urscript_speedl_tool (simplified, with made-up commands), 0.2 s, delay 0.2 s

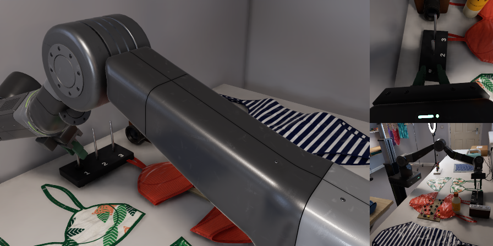R -278 451 750, 27 87 42, 85 0 -53, 28. Base. Camera 526, -1 45 90, 100 1 0

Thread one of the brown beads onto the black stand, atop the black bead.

speedl(in_tool([0.097, 0.038, -0.132, -0.03, 0.00, 0.05]), a=5)
rq_move(190)
set_base([0.000, 0.000, 0.00])
